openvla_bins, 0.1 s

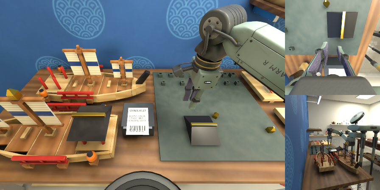R 168 20 468, 0 69 72, 0 72 -69, 27. Base. Head 0 46. Camera 490, 0 -70 -72

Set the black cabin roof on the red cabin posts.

142 140 127 128 128 128 57 128 128 128 128 128
